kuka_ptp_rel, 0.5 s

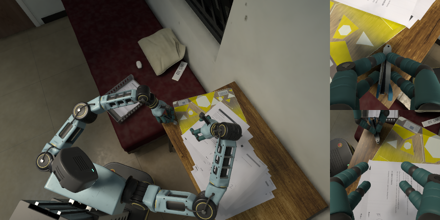R joints -17 105 46 85 -49 99 -140, 435 -389 881, 23 49 -84, 90 -43 0, 50, tips 18 -33 131, 19 33 131, -19 33 131, -19 -33 131. L joints 101 -10 -83 53 -63 68 -126, 475 -229 777, -7 -61 -79, -99 12 0, 0, tips 19 9 128, 19 -7 127, -19 -15 130, -19 15 130. Torso joints 352. Camera 85 -377 1814, 38 17 -91, 32 -95 -4

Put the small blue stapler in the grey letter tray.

R: GRIP(50.1)
L: PTP_REL {A1 2.13, A2 3.27, A3 1.38, A4 2.44, A5 0.77, A6 2.10, A7 1.41}
